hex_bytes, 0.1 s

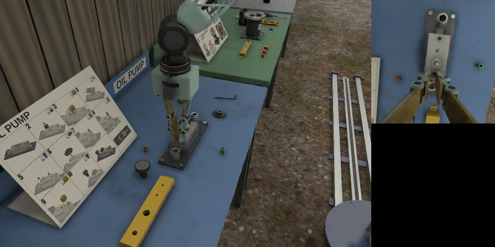R -28 618 768, 1 100 0, 93 -1 -36, 13. Camera 700, 0 60 80, 100 1 0

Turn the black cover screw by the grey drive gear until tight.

802842805800800800EDE
